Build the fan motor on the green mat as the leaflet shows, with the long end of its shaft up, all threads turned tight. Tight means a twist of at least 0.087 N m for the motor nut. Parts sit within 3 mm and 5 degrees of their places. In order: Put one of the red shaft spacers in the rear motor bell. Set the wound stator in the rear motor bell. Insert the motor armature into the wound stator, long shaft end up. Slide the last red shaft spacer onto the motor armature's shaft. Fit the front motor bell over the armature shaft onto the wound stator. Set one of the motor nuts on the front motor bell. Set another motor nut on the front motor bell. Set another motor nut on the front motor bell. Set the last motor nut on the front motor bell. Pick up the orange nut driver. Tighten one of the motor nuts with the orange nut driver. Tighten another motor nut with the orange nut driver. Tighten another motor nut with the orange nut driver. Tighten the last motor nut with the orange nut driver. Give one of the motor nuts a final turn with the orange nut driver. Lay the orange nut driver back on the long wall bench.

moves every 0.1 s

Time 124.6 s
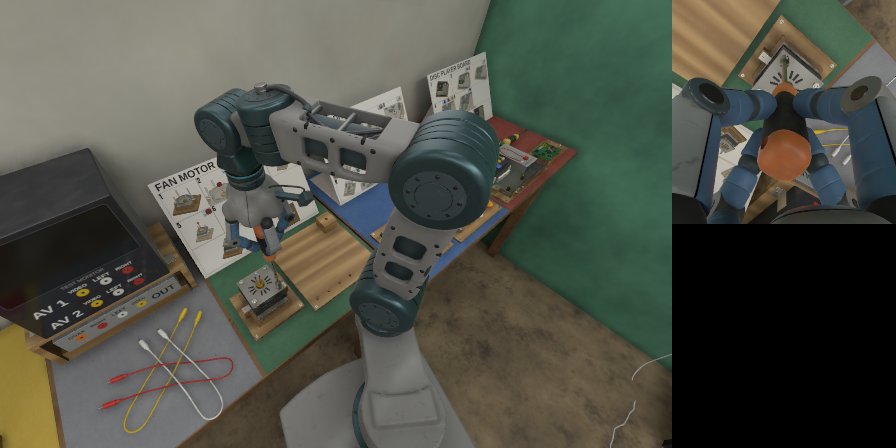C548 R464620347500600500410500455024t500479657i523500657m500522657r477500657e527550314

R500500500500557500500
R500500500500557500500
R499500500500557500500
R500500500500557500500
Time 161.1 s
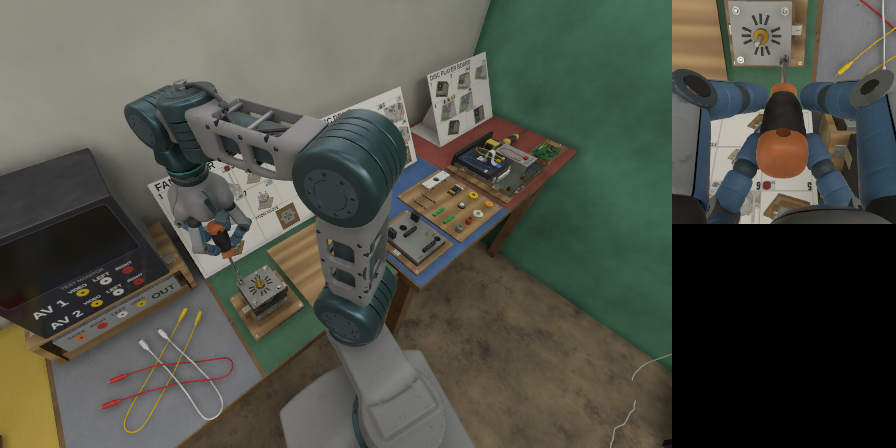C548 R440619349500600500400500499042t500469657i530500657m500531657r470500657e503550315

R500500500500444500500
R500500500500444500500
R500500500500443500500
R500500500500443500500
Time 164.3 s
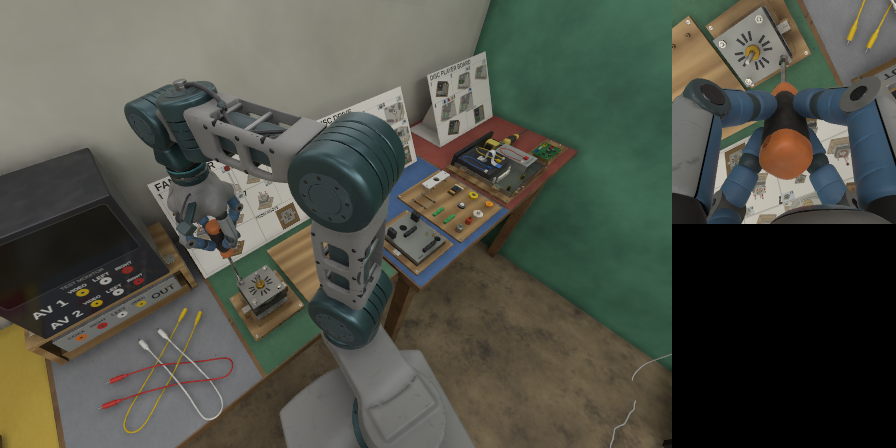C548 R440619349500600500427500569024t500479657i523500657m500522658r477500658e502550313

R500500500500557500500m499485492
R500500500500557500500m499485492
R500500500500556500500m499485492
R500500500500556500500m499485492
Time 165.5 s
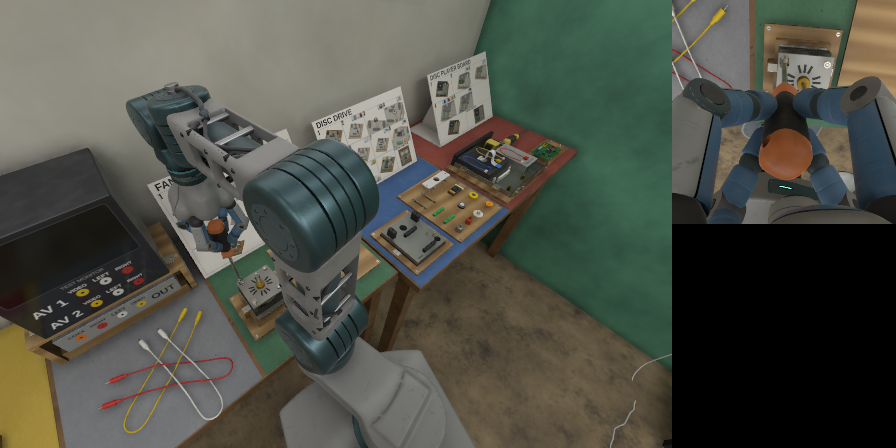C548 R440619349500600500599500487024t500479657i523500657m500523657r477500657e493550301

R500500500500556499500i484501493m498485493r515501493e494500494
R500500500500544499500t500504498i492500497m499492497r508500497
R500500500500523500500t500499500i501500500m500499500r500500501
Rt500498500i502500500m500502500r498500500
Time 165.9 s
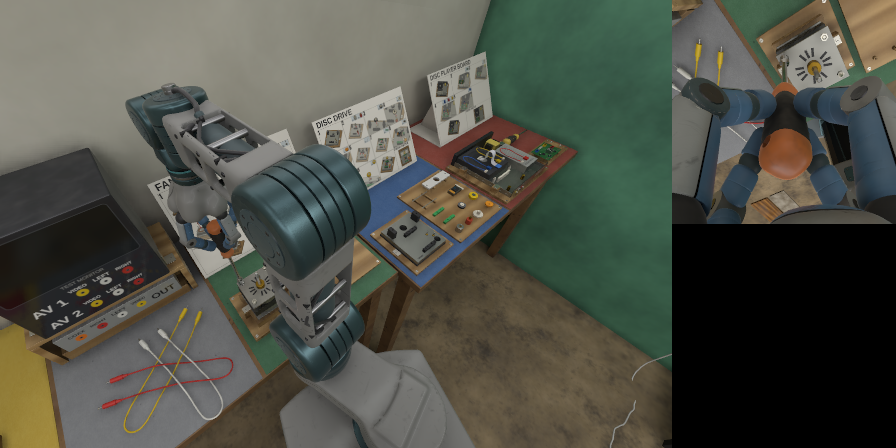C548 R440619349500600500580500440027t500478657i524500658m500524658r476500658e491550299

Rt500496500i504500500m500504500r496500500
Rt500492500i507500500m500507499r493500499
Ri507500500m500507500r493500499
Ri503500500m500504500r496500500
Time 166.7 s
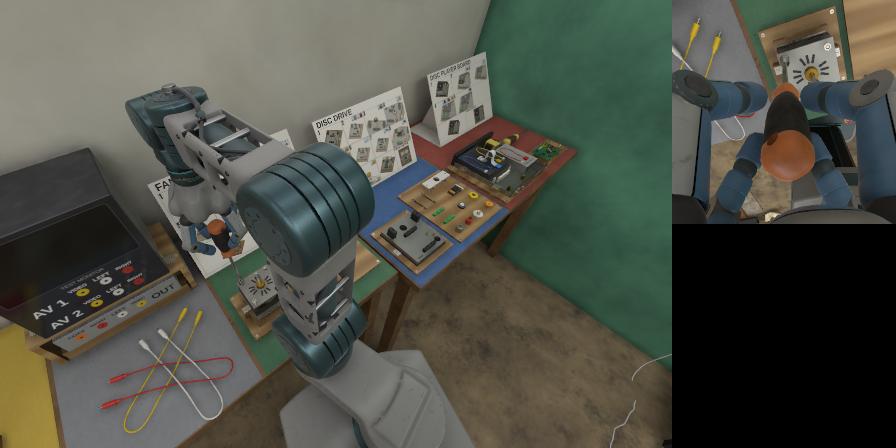C548 R440619349500600500595500469042t500469657i531500658m500531657r469500658e492550300

R501500501500444500500
R500500501500444500500
R500500500500444500500
R500499500500444500500
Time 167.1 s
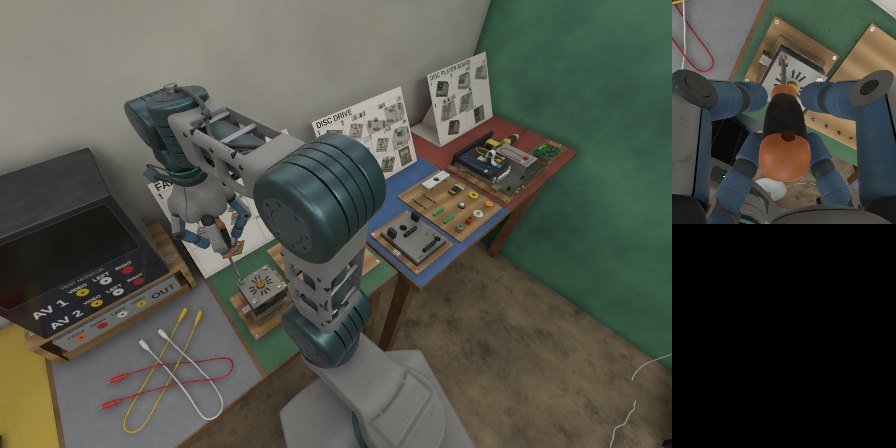C548 R440619349500600500587500549042t500469657i530500658m500531657r469500658e495550304

R500499500500443500500
R500500500499443500500
R500500500499444500500
R500500500500444500500
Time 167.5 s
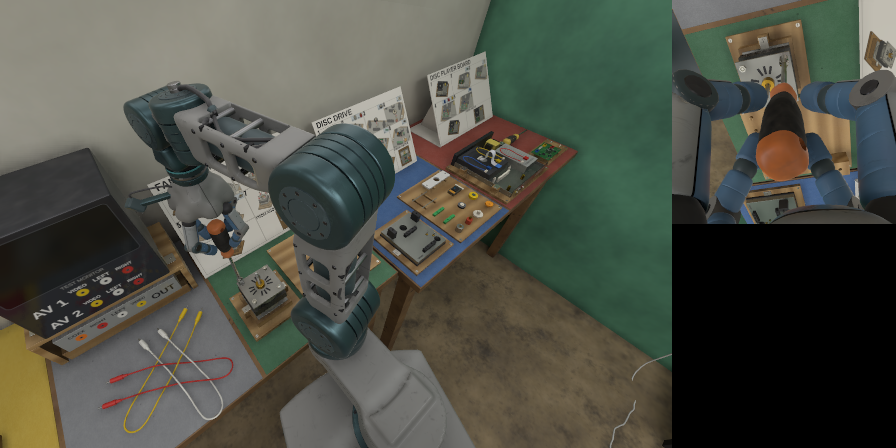C548 R440619349500600500522500598042t500469657i530500658m500531657r469500658e498550307

R500500500500444501500
R500500500499444500500
R500500501499444500500
R500500500500444500500
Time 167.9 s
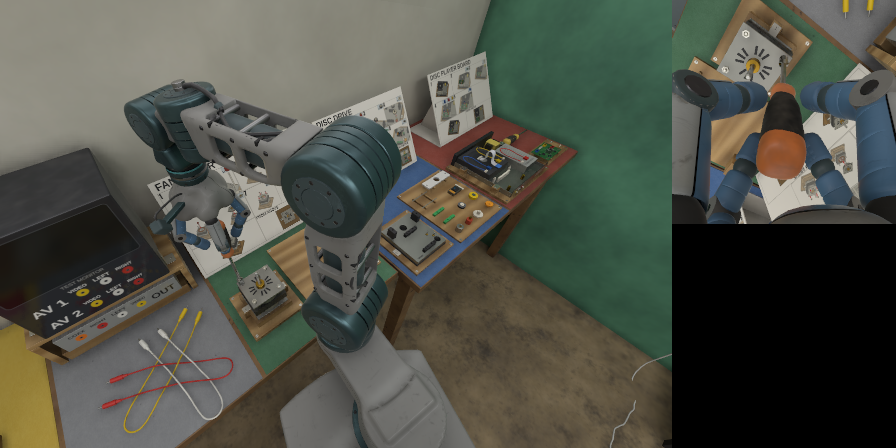C548 R440619349500600500442500582042t500469657i530500657m500531657r469500658e501550311

R501500500500444500500
R501500500500444500500
R500500501500444500500
R500500500500444500500
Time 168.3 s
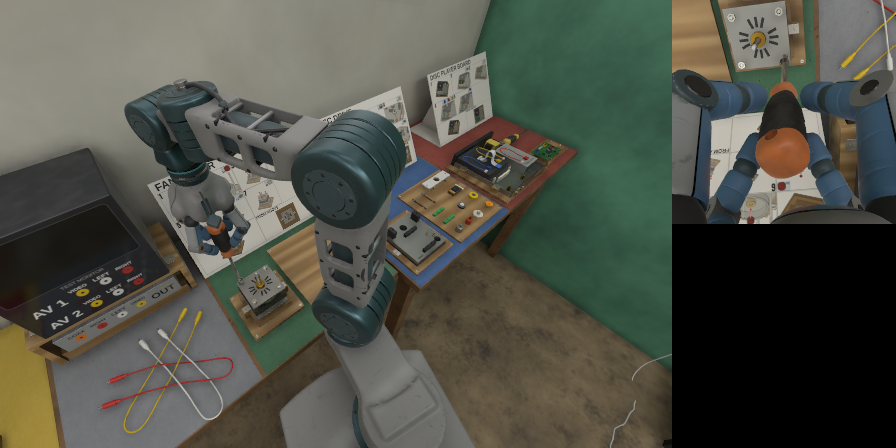C548 R440619349500600500401500512042t500469657i530500657m500531657r469500658e503550314

R500500500500443500500
R500500500500443500500
R500500500500444500500
R500500500500444500500
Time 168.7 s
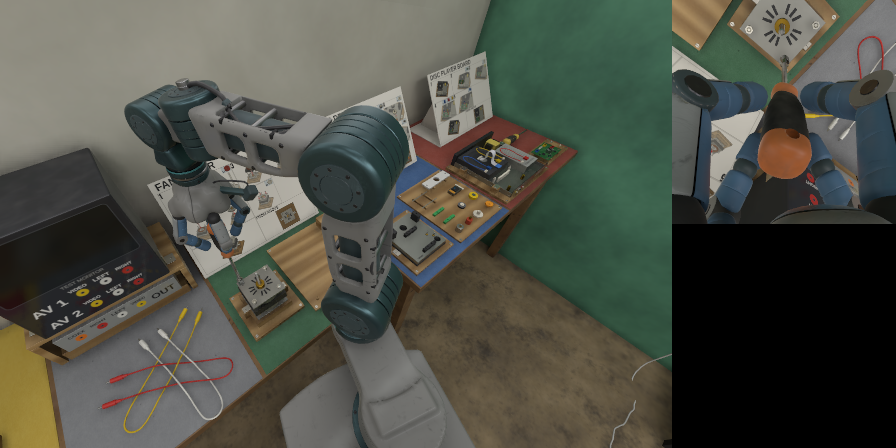C548 R440619349500600500425500434042t500469657i530500657m500531657r469500658e504550317

R500500500500444500500
R500500500500444500500
R500499500500444500500
R500499500500444500500t500501500i497500499m500498499r503500499
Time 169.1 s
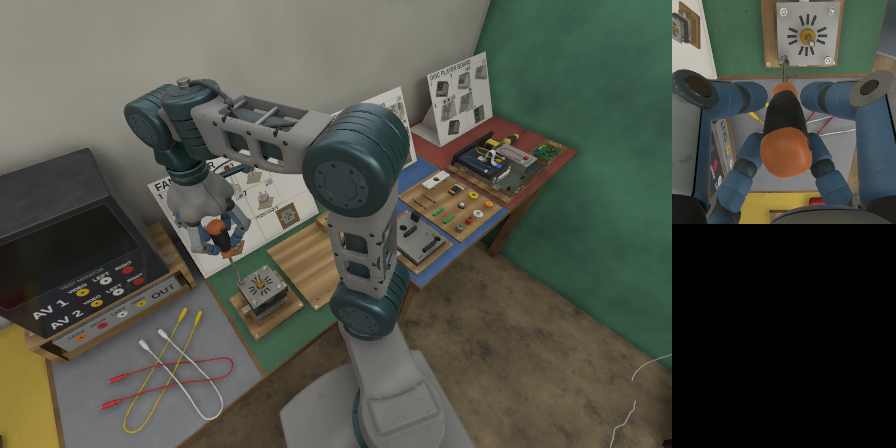C548 R440619349500600500498500400042t500469657i530500657m500531657r469500658e505551319

R500500500500443500500t500504498i492500497m500493497r508500497
R500500500500456500500t500504500i495500500m500496500r506500500
R501500500500478500500t500504501
R500500499500493500500t500502501i498500501m500499501r502500501
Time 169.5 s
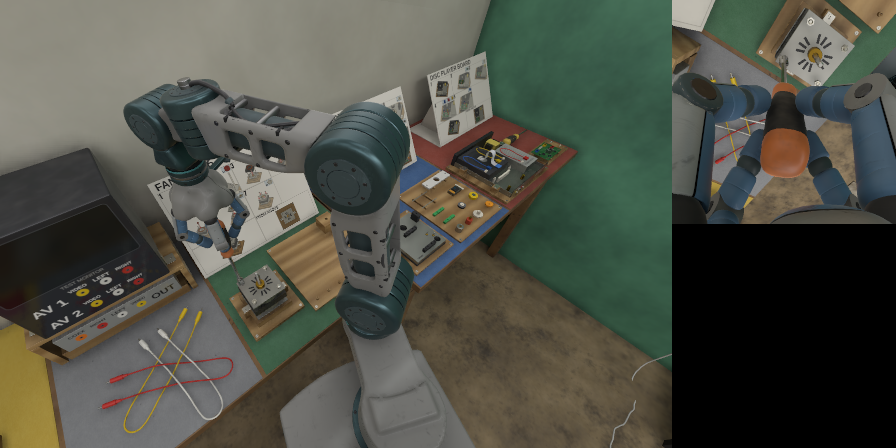C548 R440619349500600500547500412034t500474657i526500657m500527657r475500657e505551320

Rt500504501i503500501m500497501r497500501
Rt500505500i503500500m500496500r497500500
Rt500505500
Rt500503498i493500498m500495498r507500498
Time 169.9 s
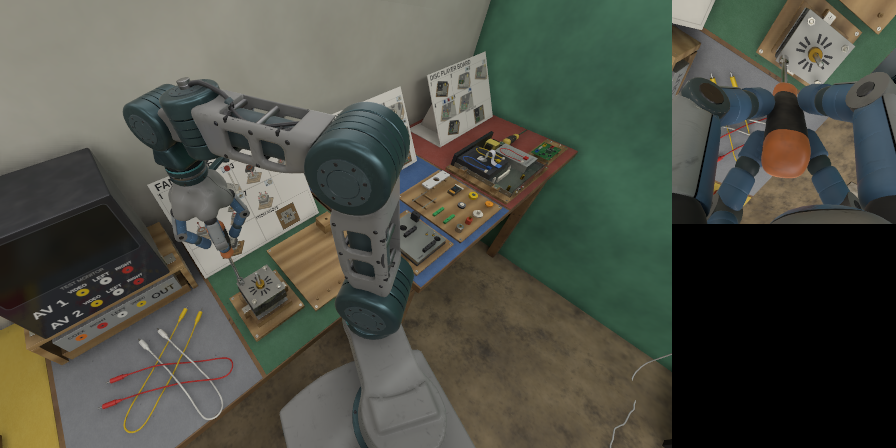C548 R440619349500600500548500412030t500477658i528500657m500526658r472500658e505551320

R501501500500513500500t500506496i487500495m500489495r514500495
R501501500500535500500t500509495i482500493m500484492r518500493
R500500500500551500500i486500494
R499500501500556500500r514500494
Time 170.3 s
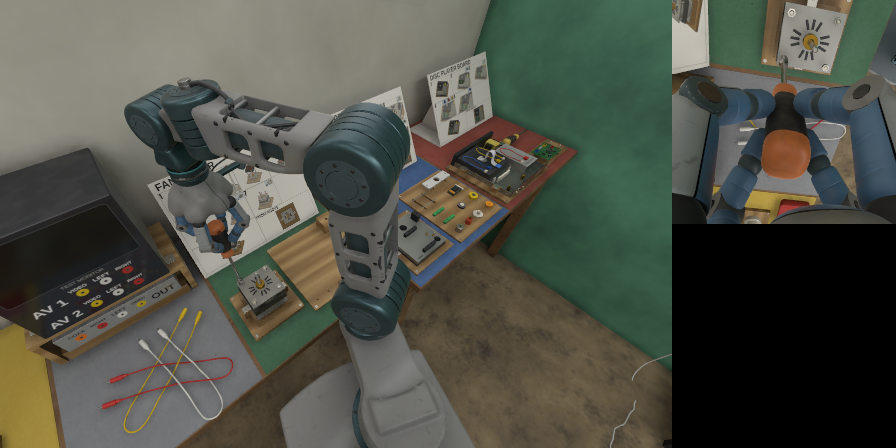C548 R440619349500600500496500400028t500477657i524500656m500524657r477500657e505551319

R500500500500556500500
R500500500500556500500
R500500500500557500500
R500500500500557500500
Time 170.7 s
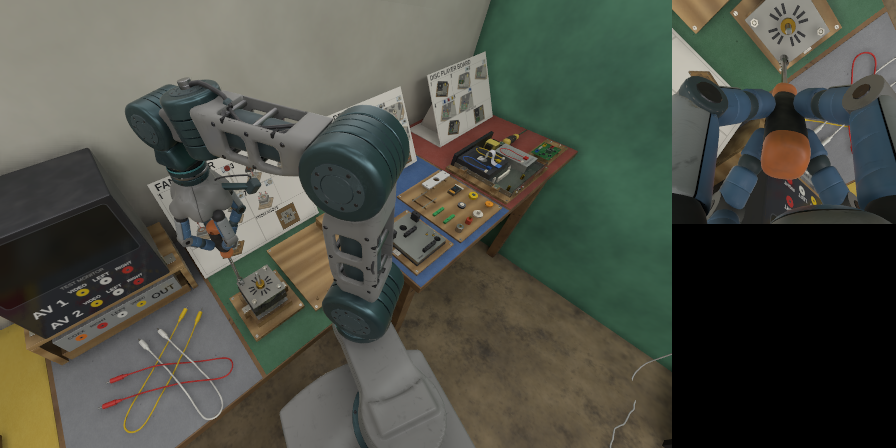C548 R440619349500600500423500436028t500477657i524500656m500524657r477500657e504550317

R500500500500556500500
R500500500500556500500
R500500500500556499500
R500500500500556499500e497499497
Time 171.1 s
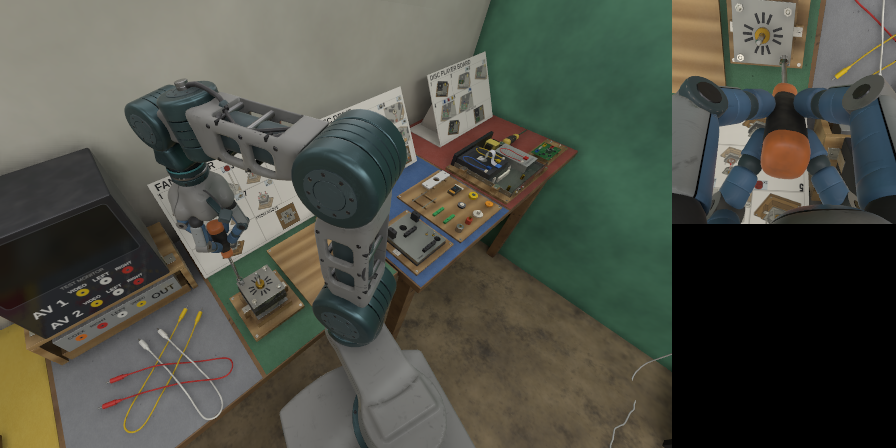C548 R440619349500600500401500514028t500477657i524500656m500524657r477500657e503550315

R500500500500557500500
R500500500500557500500
R500500500500556500500
R500500500500556500500
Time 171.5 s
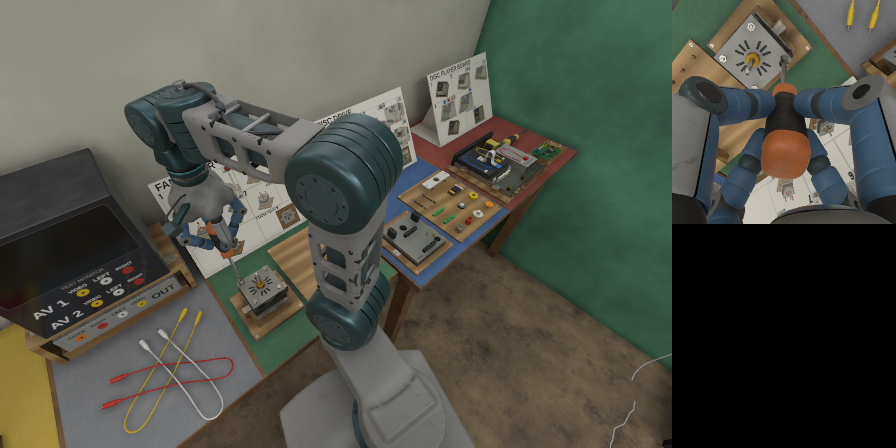C548 R440619349500600500444500583028t500477657i524500656m500524657r477500657e502550312

R501500500500556500500
R500500500500557500500
R499500500500557500500
R500500500500556500500
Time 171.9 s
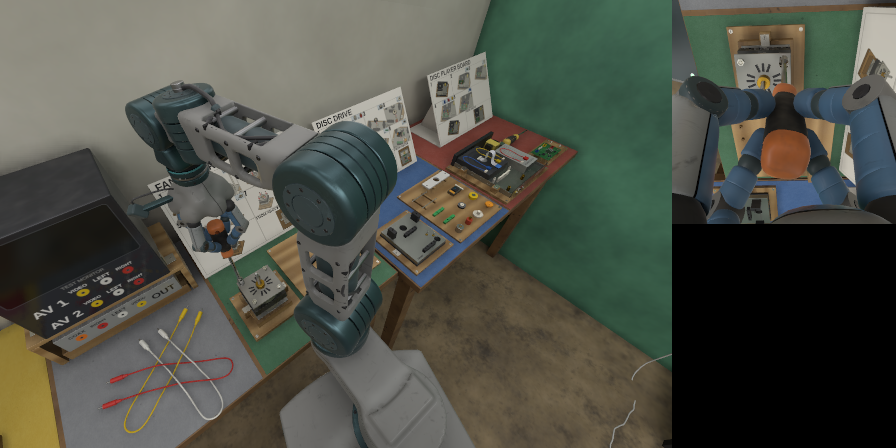C548 R440619349500600500524500597028t500477657i524500656m500524657r477500657e499550309

R500500500500556500500
R500500500500556500500
R500500500500556500500
R500500500500556500500
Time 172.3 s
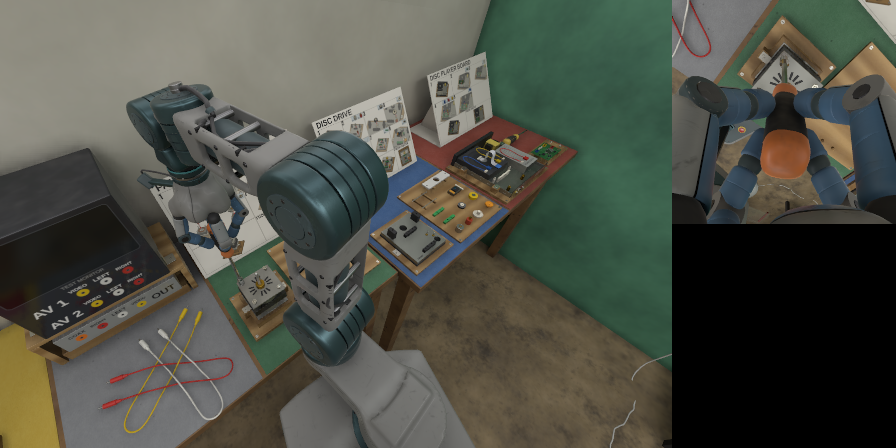C548 R440619349500600499588501548028t500477657i524500656m500524657r477500657e496550305

R500500500501557499500
R500500500501557499500
R500500500500556500500
R500500500500556500500e495500493
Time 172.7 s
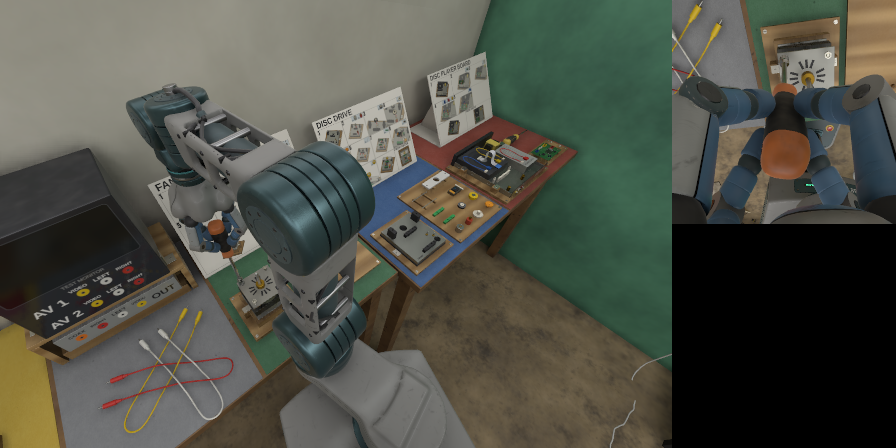C548 R440619350500600500594500467028t500477657i524500656m500524657r477500657e492550300

R500500500500544500500t500504498i493501497m500492497r507501497
R500500500500522500500t500501500i501500500m500501500r501500500
R500500500500507500500t500498500i502500500m500502500r498500500
Rt500496500i504500500m500504500r496500500
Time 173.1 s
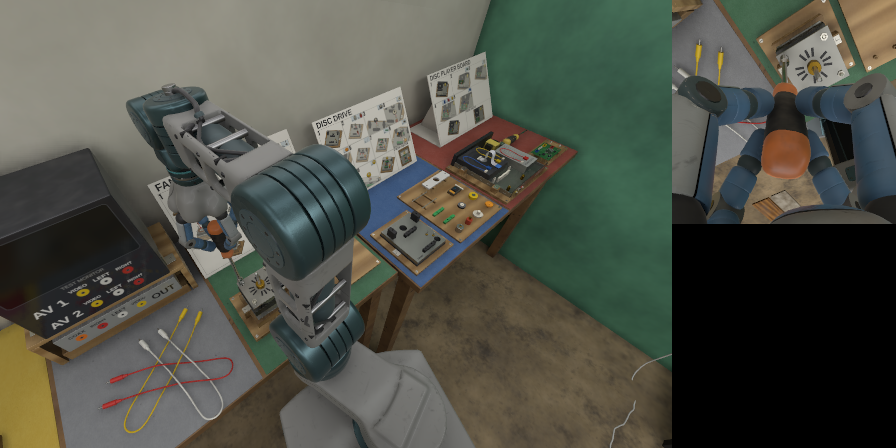C548 R440619349500600500579500439032t500476657i526500657m500526657r475500657e491550299

R500500500t500496500i504500500m500504500r496500500
Rt500497500m500503500
Rt500497500r497500500
R500500500500486500500
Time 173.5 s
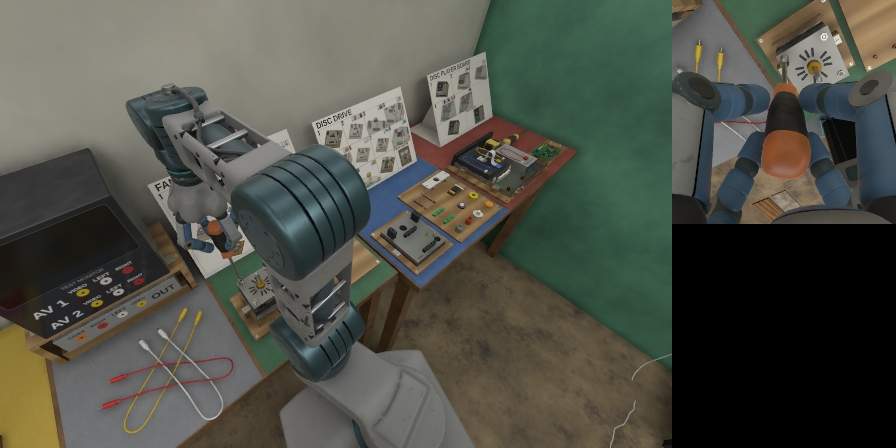C548 R440619349500600500581500441039t500471657i529500657m500530657r471500657e491550299

R500500500500462500500t500498500r498500500
R501500500500446500500i501500500m500501500
R501500500500440500500
R500500500500439500500
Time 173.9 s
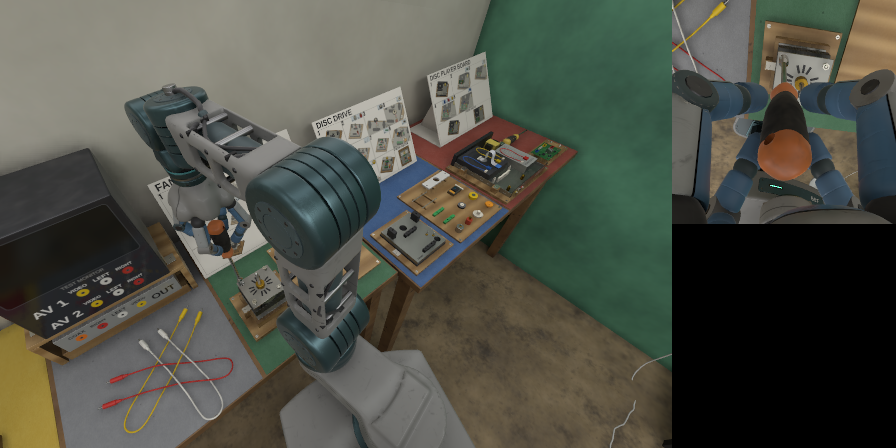C548 R440619349500600500599500516041t500470657i530500657m500530657r470500657e494550302

R500500500500439501500
R500500501500440501500
R501499501500440500500
R500500500500440500500
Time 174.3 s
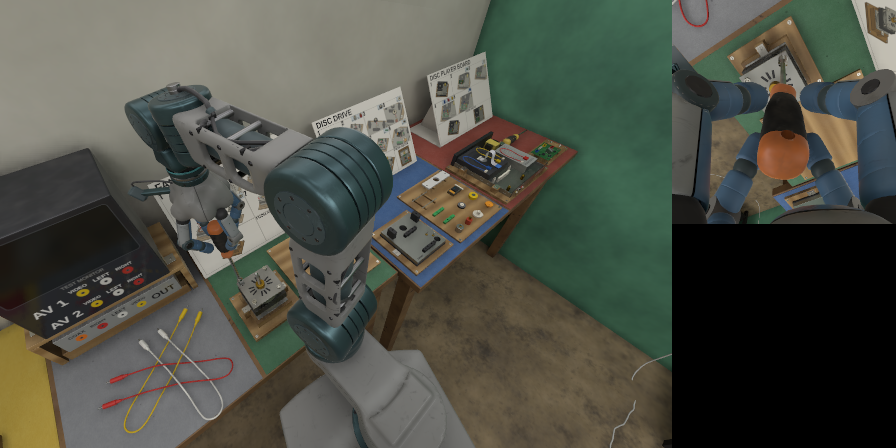C548 R440619349500600501550500587041t500470657i530500657m500531657r470500657e497550306

R500500500499439500500
R501500500499439500500
R500500500500440500500
R500500500500440500500
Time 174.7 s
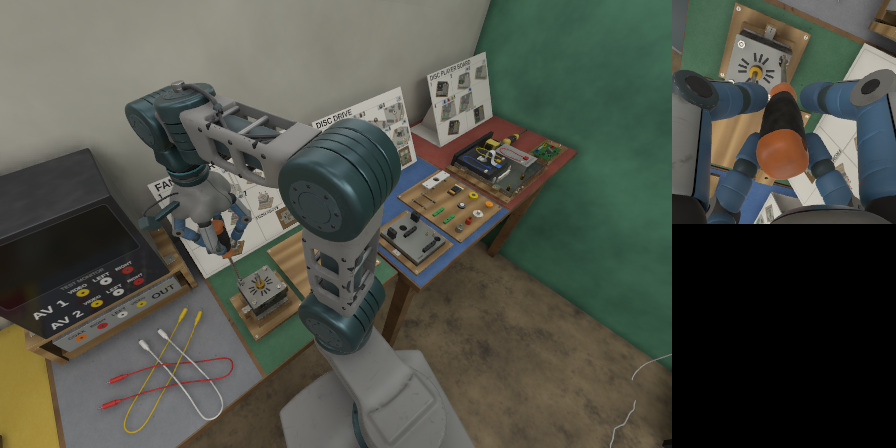C548 R440619349500600500463500593041t500470657i530500657m500531657r470500657e500550310

R500500500500440500500
R500500501500440500500
R500500500500440500500
R500500500500439500500
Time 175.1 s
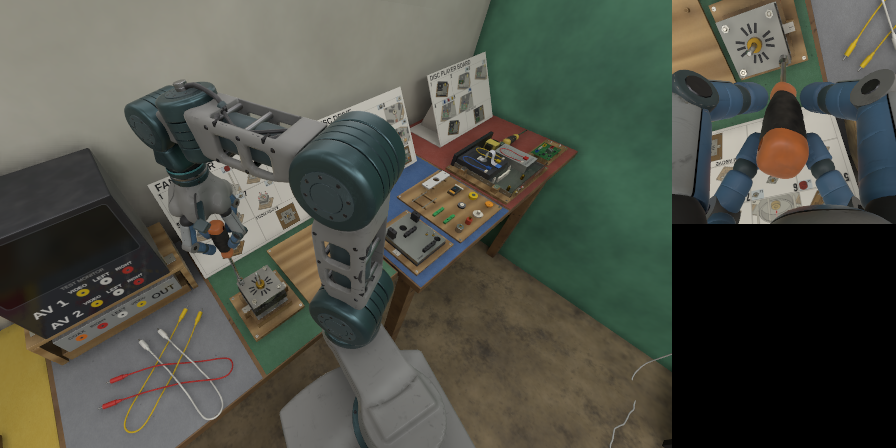C548 R440619349500600500404500529041t500470657i530500657m500531657r470500657e502550314

R501500500500439500500
R501500500500440500500
R500500500500440500500
R499500500500440500500
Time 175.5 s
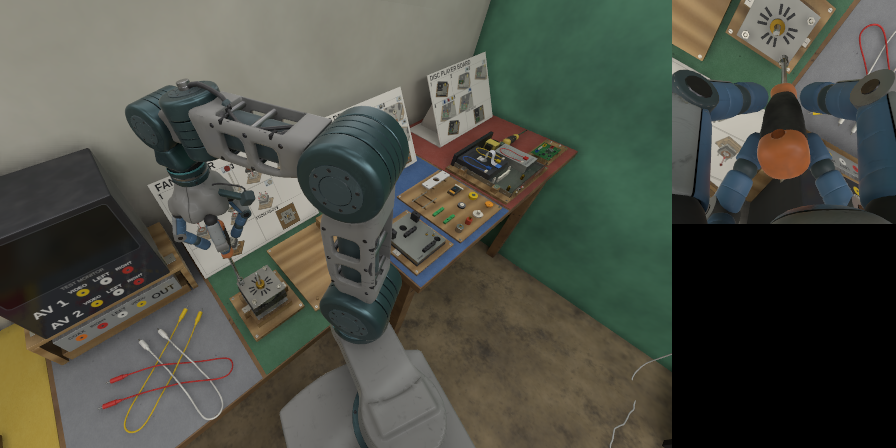C548 R440619349500600500417500444041t500470657i530500657m500531657r470500657e504550316

R500500500500440500500
R500499500500439500500
R500500500500439500500
R500500500500440500500t500501500i499500500m500498500r502500500
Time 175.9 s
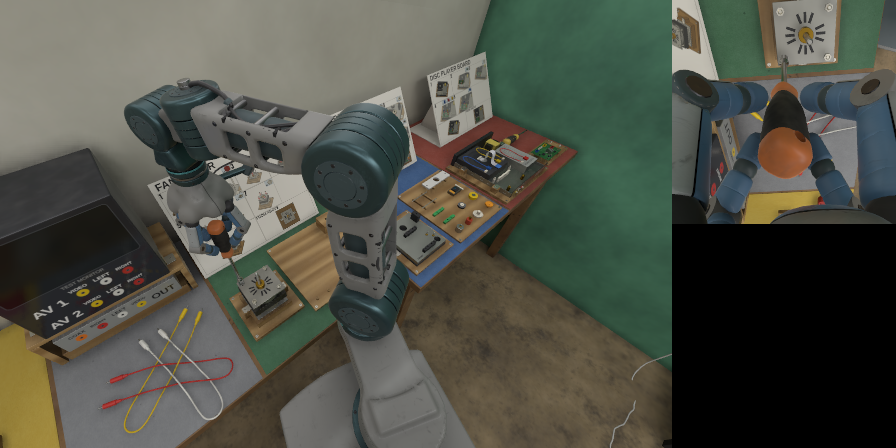C548 R440619349500600500493500400041t500470657i530500657m500530657r470500657e505551319

R500500500500440500500t500504499i494500498m500493498r507500498
R501500500500453500500t500504500i497500500m500496500r504500500
R500500500500476501500t500504501i497500501m500496501r504500501
R500500500500493501500t500503501i499500502m500498501r502500501
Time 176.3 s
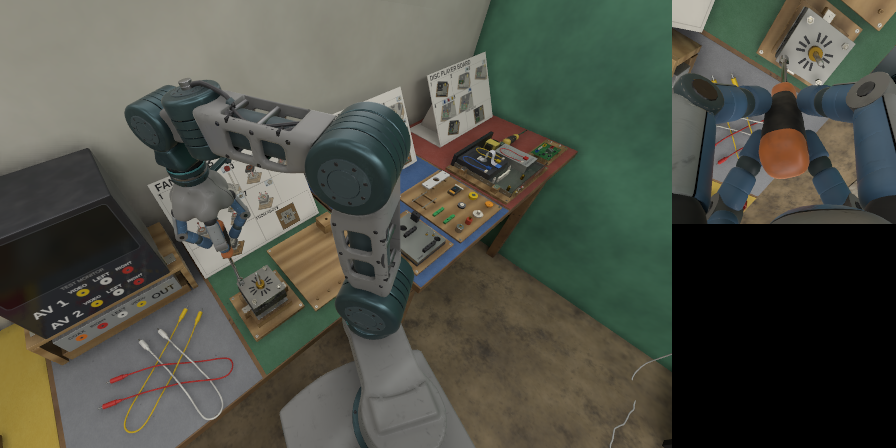C548 R440619349500600500546500411033t500474657i527500657m500526657r475500657e506551320

Rt500504501i497500501m500496501r504500501
Rt500501500i495500500m500499500r505500500
Ri495500500r505500500
Rt500504498i496500498m500495498r504500498
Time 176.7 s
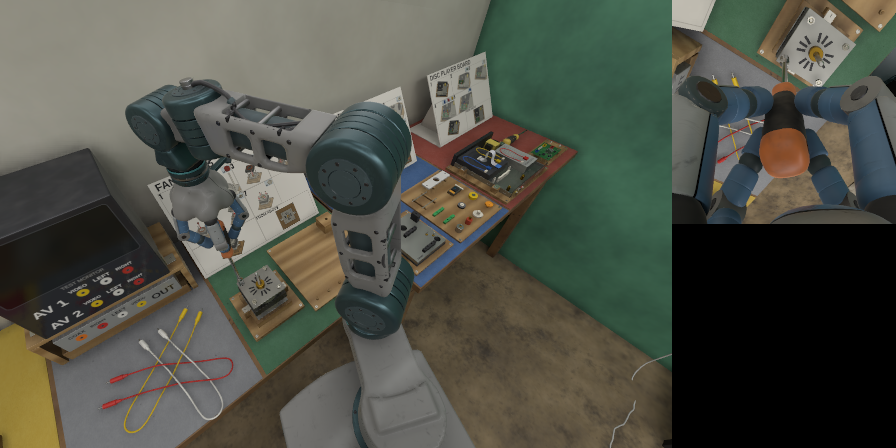C548 R440619349500600500546500411031t500475658i525500658m500526658r477500659e506551320

R500500500500513500500t500508497i491500496m500489496r509500496
R500500500500537500500t500512495i486500493m500483493r515500492
R500500500500554500500t500512495i485500493m500483492r516500492
R500500500500560500500
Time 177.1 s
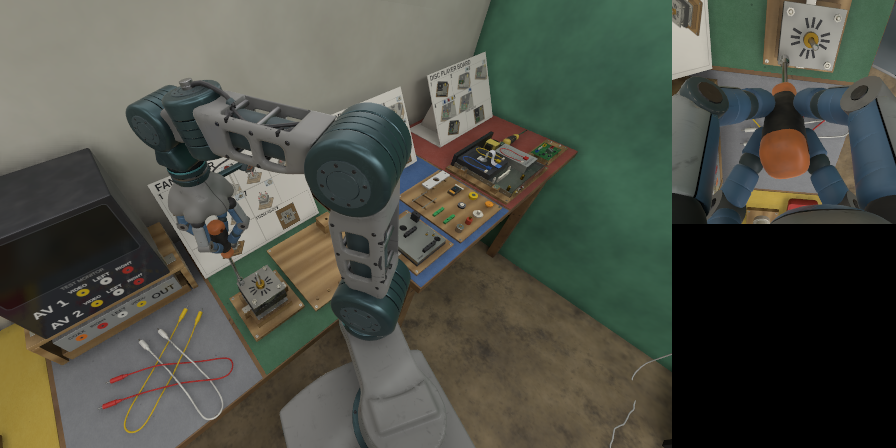C548 R440619349499600500490500400028t500477657i524500657m500524658r478500657e506551319

R500500500500561499500
R500500500500561499500
R500500500500561500500
R500499500500561500500
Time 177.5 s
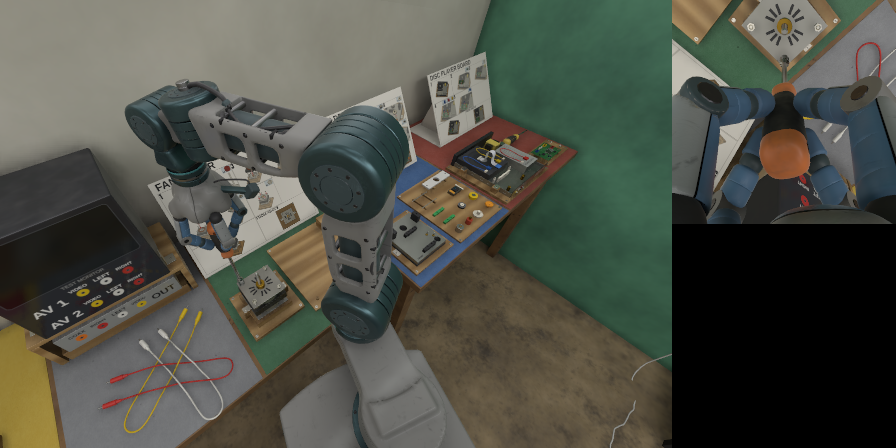C548 R440619349500600500416500446028t500477657i524500657m500524657r478500657e504550317

R500499500500560500500
R500500500500560500500
R500500500500560500500
R500500500500561500500e497500496
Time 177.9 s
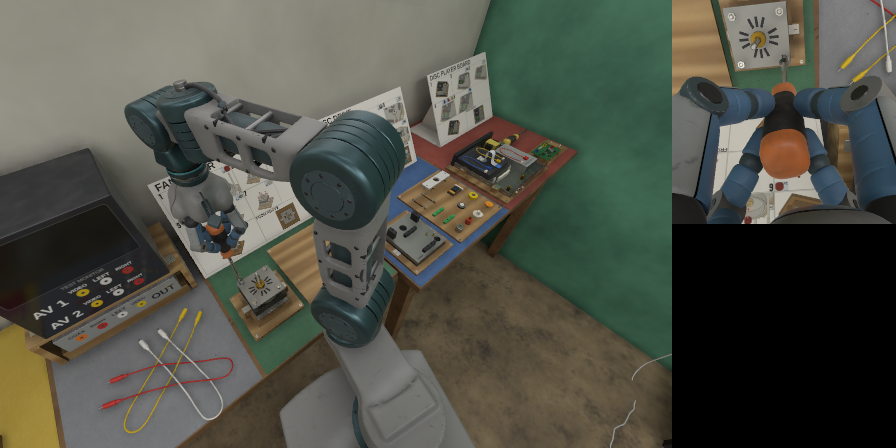C548 R440619349500600500405500532028t500477657i524500657m500524657r478500657e502550314

R500500500500561500500
R501499500500560500500
R500499500500560500500
R500500500500561500500
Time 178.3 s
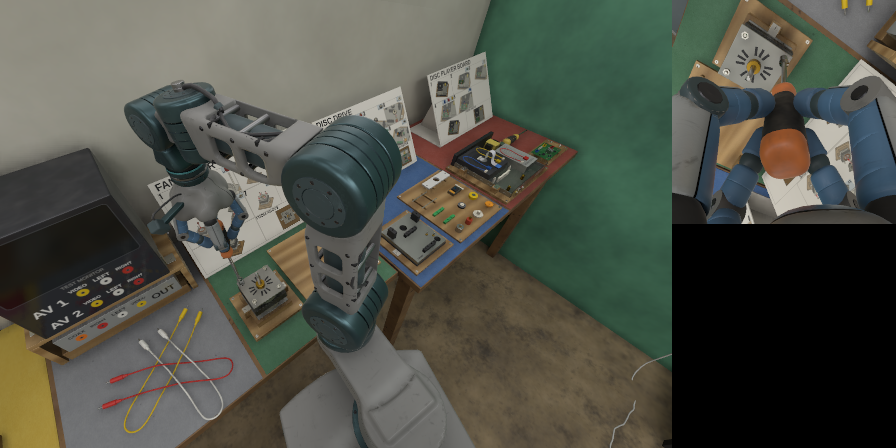C548 R440619349500600500465500594028t500477657i524500657m500524657r478500657e501550311

R500500500500561500500
R500499500500561500500
R500500500500560500500
R500500500501560500500
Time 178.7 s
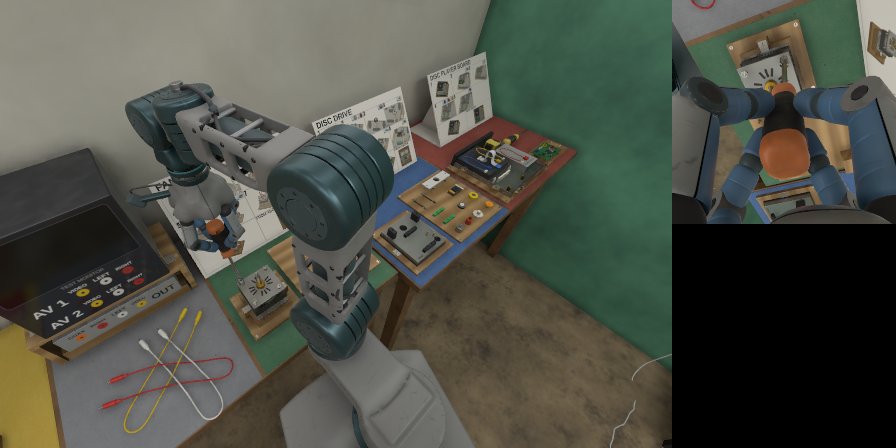C548 R440619349500600500552500586028t500477657i524500657m500524657r478500657e498550307

R501499500501561500500
R500500500500561500500
R500500500500560500500
R500499500500560500500
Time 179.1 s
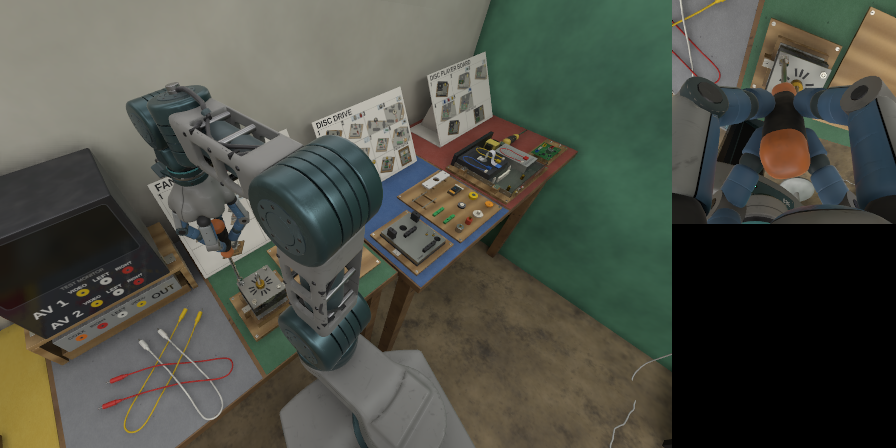C548 R440619349500600500599500513028t500477657i524500657m500524657r478500657e494550303

R500500499500560500500
R500500500501561500500e494500492
R500499500501548499500t500505498i492500497m500492497r508500497
R500499500500524500500t500499500i501500500m500501500r499500500
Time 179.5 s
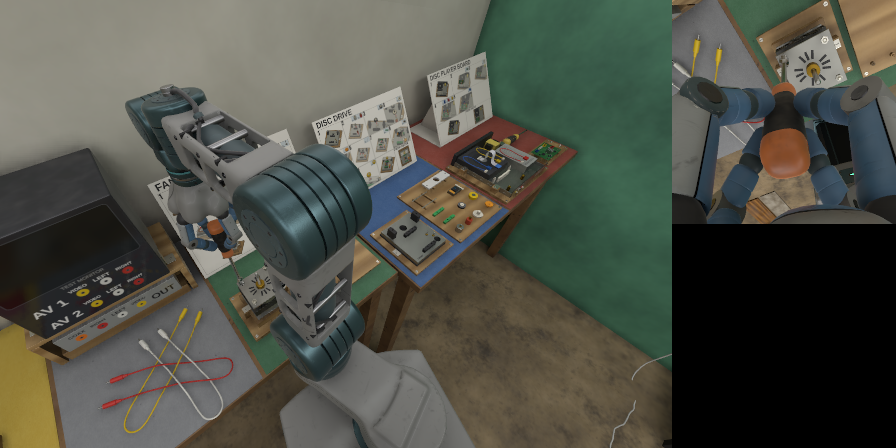C548 R440619349500600500581500441029t500477657i524500657m500524658r478500657e492550299

R500500500500507500500t500498500i502500500m500502500r498500500
Rt500496500i504500500m500504500r496500500
Rt500494500i506500500m500506500r493500500
Rt500494500
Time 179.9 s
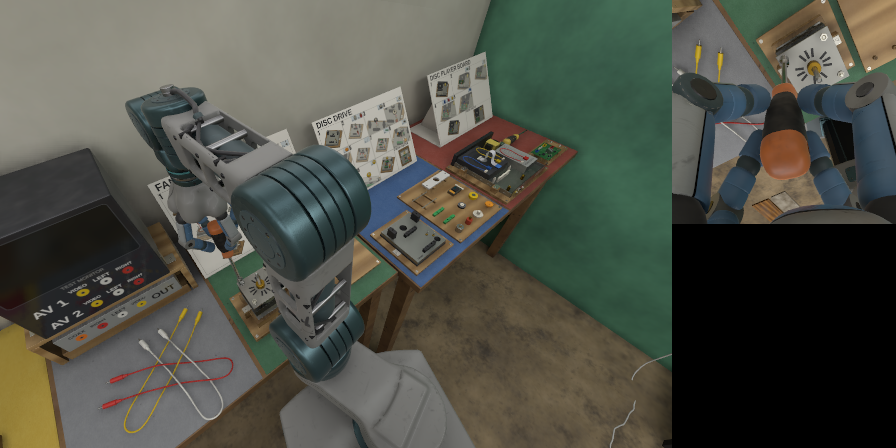C548 R440619349500600500580500439039t500471658i529500658m500529658r472500658e491550299

Rt500497500i503500500m500503500
hold
R500500500500486500500
R500500500500463500500
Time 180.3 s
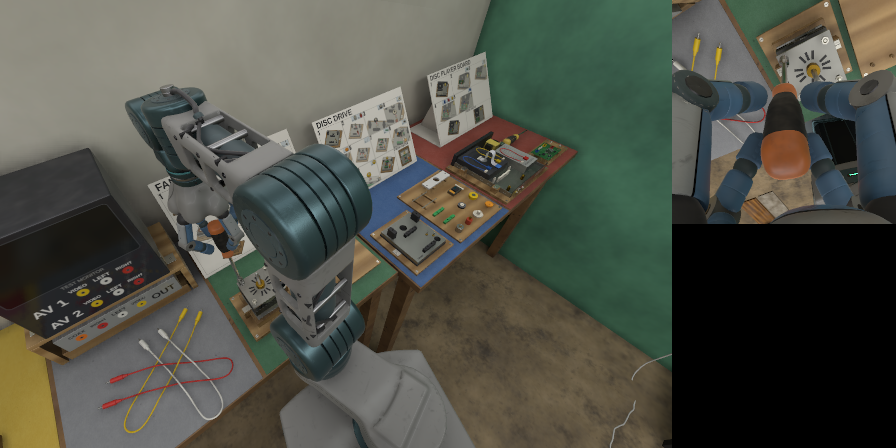C548 R440619349500600500588500452043t500469658i531500658m500531658r469500658e492550299

R501500500500447500500
R501499500500441500500
R500499500500440500500
R500500501499440500500
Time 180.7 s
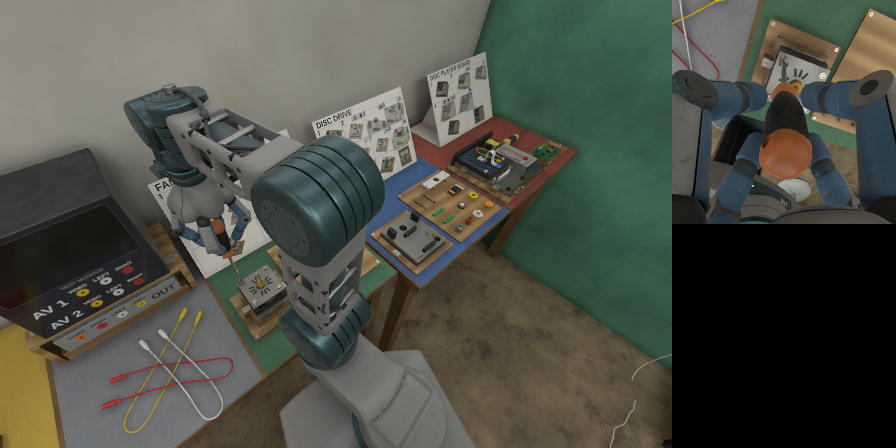C548 R440619349500600501593500536043t500469658i531500658m500531658r469500658e495550303

R500500501499440500500
R500500500500440500500
R500500500500441500500
R501500500500441500500
